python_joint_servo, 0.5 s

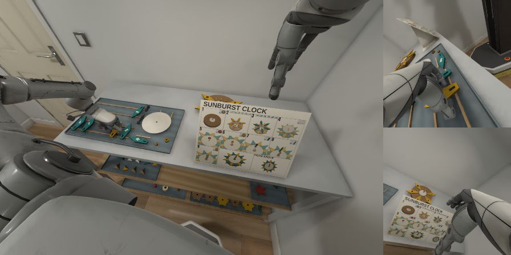R joints 117 48 -65 112 -90 98 -90, 449 2 1325, 0 0 -100, 100 0 0, 104, tips 9 -10 133, 25 112 135, 7 113 135, -11 113 131. L joints 21 94 -57 79 147 -62 -111, 378 639 865, 0 0 -100, -24 97 0, 21, tips 15 -24 123, 17 -77 124, 7 -47 80, -11 -44 71. Torso joints 784. Base. Head 26 49. Camera 124 37 1480, 59 29 -76, 44 -90 0
right.servo_j([2.041, 0.838, -1.136, 1.953, -1.563, 1.707, -1.575])
right.gripper.move(0.104)
right.move_thumb(0.009, -0.010, 0.133)
right.move_index(0.025, 0.112, 0.135)
right.move_middle(0.007, 0.113, 0.135)
right.move_ring(-0.011, 0.113, 0.131)
left.servo_j([0.372, 1.644, -0.994, 1.387, 2.564, -1.075, -1.938])
left.gripper.move(0.021)
left.move_thumb(0.015, -0.024, 0.123)
left.move_index(0.017, -0.077, 0.124)
left.move_middle(0.007, -0.047, 0.080)
left.move_ring(-0.011, -0.044, 0.071)
torso.move(0.784)
base.move(0.000, 0.000, 0.000)
head.move(0.454, 0.857)

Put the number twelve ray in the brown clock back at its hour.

left.gripper.move(0.011)
left.move_thumb(0.016, -0.030, 0.123)
left.move_index(0.018, -0.070, 0.124)
left.move_middle(0.007, -0.047, 0.079)
